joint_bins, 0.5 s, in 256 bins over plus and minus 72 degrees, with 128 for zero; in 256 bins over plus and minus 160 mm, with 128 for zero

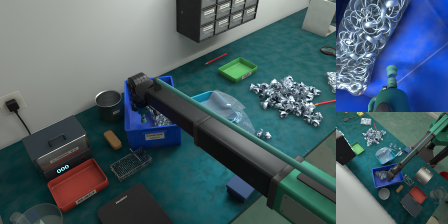R joints -45 83 224 224 0 -83 -23, 697 655 27, 0 0 -100, -93 38 0, 0. Torso joints 579. Camera -62 425 798, 73 12 -68, 13 -99 -4

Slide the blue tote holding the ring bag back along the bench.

128 128 124 124 128 128 93 0 128
